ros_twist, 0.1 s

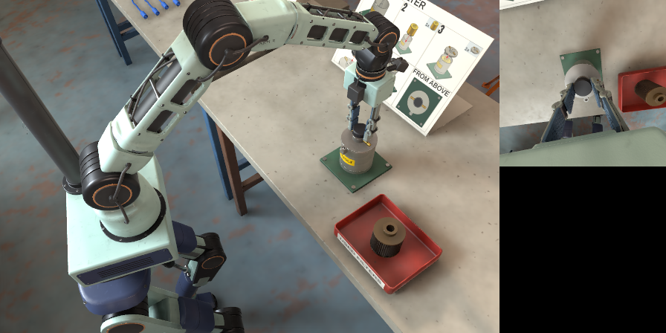R 612 72 155, -1 0 -100, 39 -92 0, 38. Base. Camera 227 -572 995, 8 59 -80, 96 -27 -10

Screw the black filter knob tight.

twist: {linear: {x: 0.000, y: 0.000, z: 0.000}, angular: {x: 0.00, y: 0.00, z: 0.00}}
gripper: {position: 0.075}
cmd_vel: {linear: {x: 0.000, y: 0.000}, angular: {z: 0.00}}
